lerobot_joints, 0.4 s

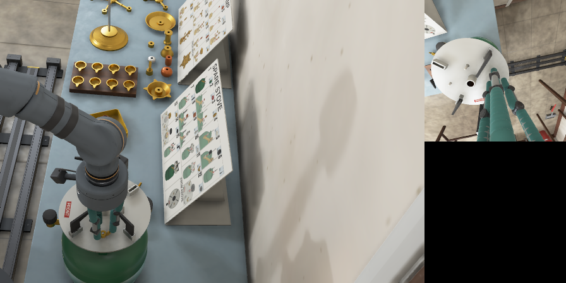R joints 49 -48 20 107 -16 61 -49, 505 -122 297, 1 0 -100, 52 -86 0, 27. Torso joints 832. Camera 568 -783 1391, 13 64 -76, 99 -3 15
{"j1.pos": 48.7, "j2.pos": -47.9, "j3.pos": 20.4, "j4.pos": 107.0, "j5.pos": -16.2, "j6.pos": 61.1, "j7.pos": -48.6, "grip.pos": 21, "t1.pos": 831.8}

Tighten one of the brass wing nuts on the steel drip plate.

{"j1.pos": 51.3, "j2.pos": -51.4, "j3.pos": 21.3, "j4.pos": 105.5, "j5.pos": -16.5, "j6.pos": 61.7, "j7.pos": -100.7, "grip.pos": 21, "t1.pos": 831.8}
